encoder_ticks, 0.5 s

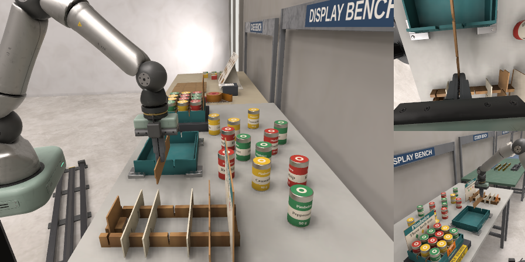R joints -1 25 -27 107 14 51 -107, 491 -166 118, 0 0 -100, 97 -25 0, 2. Torso joints 479. Base. Camera 467 -835 449, 18 91 -36, 98 -21 -5
2034,2331,1746,3271,2205,2626,826,2,479,0,0,2048

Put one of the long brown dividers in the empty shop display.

1860,2295,1755,3320,2186,2609,1011,0,479,0,0,2048
